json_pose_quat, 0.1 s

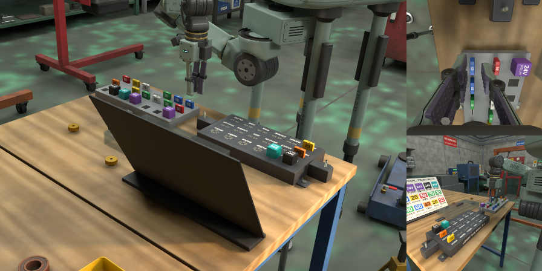R 464 30 950, 0 1 -100, 93 37 1, 21. Base. Camera 1104 1175 1487, -45 -76 -47, -87 49 5
{"arm": {"position": [0.464, 0.030, 0.950], "rotation": [0.002, -0.560, -0.828, -0.005], "gripper": 0.021}, "base": [0.000, 0.000, 0.000]}

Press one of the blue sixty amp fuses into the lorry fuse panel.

{"arm": {"position": [0.467, 0.016, 0.936], "rotation": [0.000, -0.560, -0.828, -0.002]}}
